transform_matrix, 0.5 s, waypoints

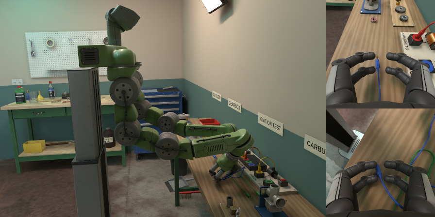R 481 -128 21, -25 46 -85, 88 48 0, 13, tips 18 -14 131, 18 14 131, -18 14 130, -18 -14 130. L 552 151 51, 1 77 -64, 100 -1 0, 21, tips 18 19 131, 18 -19 131, -18 -19 131, -18 19 131. Base. Camera 147 -1241 585, 8 98 -20, 100 -8 -3
right matrix: -0.407 0.878 -0.251 0.481 0.750 0.479 0.457 -0.128 0.521 -0.002 -0.853 0.021; gripper: 0.013; thumb: 0.018 -0.014 0.131; index: 0.018 0.014 0.131; middle: -0.018 0.014 0.130; ring: -0.018 -0.014 0.130
left matrix: 0.002 1.000 0.005 0.552 0.639 -0.005 0.769 0.151 0.769 0.001 -0.639 0.051; gripper: 0.021; thumb: 0.018 0.019 0.131; index: 0.018 -0.019 0.131; middle: -0.018 -0.019 0.131; ring: -0.018 0.019 0.131
base: 0.000 0.000 0.000

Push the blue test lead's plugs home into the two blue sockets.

right matrix: -0.407 0.878 -0.251 0.481 0.750 0.478 0.457 -0.127 0.521 -0.002 -0.853 0.018; gripper: 0.011; thumb: 0.018 -0.011 0.131; index: 0.018 0.012 0.131; middle: -0.018 0.012 0.130; ring: -0.018 -0.012 0.131
left matrix: 0.002 1.000 0.005 0.553 0.639 -0.005 0.769 0.151 0.769 0.001 -0.639 0.051; thumb: 0.018 0.019 0.132
